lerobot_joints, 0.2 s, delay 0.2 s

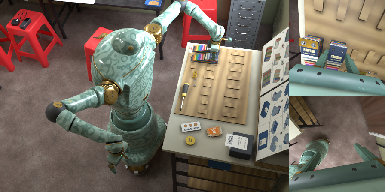R joints 36 126 -32 124 141 -84 36, 317 -474 228, 0 0 -100, 0 -100 0, 110. L joints 93 92 -96 110 113 -91 -118, 384 493 71, 0 0 -100, 29 -96 0, 51. Torso joints 257. Base. Camera 871 -901 1701, -36 45 -82, 85 51 -9
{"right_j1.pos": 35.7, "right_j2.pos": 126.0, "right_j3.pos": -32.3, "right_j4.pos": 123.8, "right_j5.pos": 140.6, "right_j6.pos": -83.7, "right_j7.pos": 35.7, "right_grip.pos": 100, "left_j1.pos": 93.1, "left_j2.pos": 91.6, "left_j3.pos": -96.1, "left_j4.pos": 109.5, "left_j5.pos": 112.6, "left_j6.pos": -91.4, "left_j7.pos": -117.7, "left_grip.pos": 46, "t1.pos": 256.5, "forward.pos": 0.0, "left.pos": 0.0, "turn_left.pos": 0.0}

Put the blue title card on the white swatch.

{"right_j1.pos": 35.7, "right_j2.pos": 126.0, "right_j3.pos": -32.3, "right_j4.pos": 123.8, "right_j5.pos": 140.6, "right_j6.pos": -83.7, "right_j7.pos": 35.7, "right_grip.pos": 100, "left_j1.pos": 92.8, "left_j2.pos": 91.4, "left_j3.pos": -96.3, "left_j4.pos": 109.4, "left_j5.pos": 112.2, "left_j6.pos": -90.8, "left_j7.pos": -117.9, "left_grip.pos": 38, "t1.pos": 256.5, "forward.pos": 0.0, "left.pos": -0.1, "turn_left.pos": 0.0}
